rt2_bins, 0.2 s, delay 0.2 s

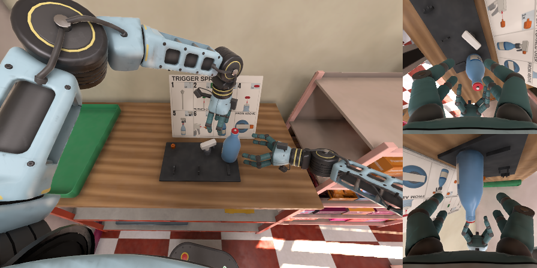R 504 -103 131, 30 89 -35, -95 32 0, 92, tips 19 -54 131, 19 54 131, -19 54 131, -19 -54 131. L 520 35 218, 0 0 -100, 98 -22 0, 50, tips 19 32 131, 19 -34 131, -19 -32 131, -19 34 131. Head 12 50. Camera 130 14 626, 63 13 -77, 21 -98 0

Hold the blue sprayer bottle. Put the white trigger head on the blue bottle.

0 128 128 128 128 128 128 44 128 128 128 128 128 128 128 128 128 128 128 128 130 137 103 128 128 177 178 128 125 127 128 134 126 128 135 126 128 122 126 128 128
